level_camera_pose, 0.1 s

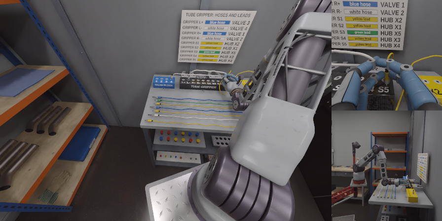R 423 396 671, 5 -5 100, 100 -5 -5, 0, tips 19 -22 150, 18 -13 136, -18 11 145, -18 -11 145. Camera 500, 0 74 68, 100 0 0
R606599418505495600600495495000t500500500i500500500m500500500r500500500

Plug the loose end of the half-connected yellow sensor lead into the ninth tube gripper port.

R614599417506495600600496493000t500548474i500485486m500461473r500540473
